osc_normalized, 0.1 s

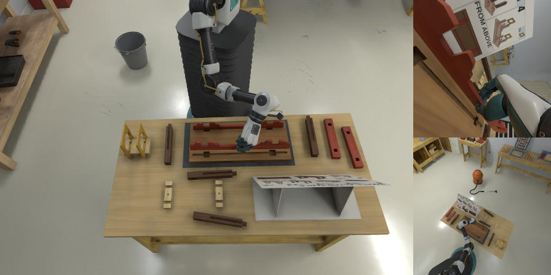R 403 -553 103, -48 -29 -83, 50 -87 1, 5, tips 15 36 124, 24 55 126, 6 55 125, -10 42 56, -21 39 53. Base. Camera 634 -1102 1156, -31 42 -85, 86 51 -6

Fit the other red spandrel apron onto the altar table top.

[-0.004, 0.001, -0.050, 0.000, 0.000, 0.000, 1.00, 0.000, 0.000, 0.000, 0.000, 0.000, 0.000, 0.000, 0.000, 0.000, 0.000, 0.000, 0.000, 0.000, 0.000, 0.000, 0.000, 0.000, 0.000]
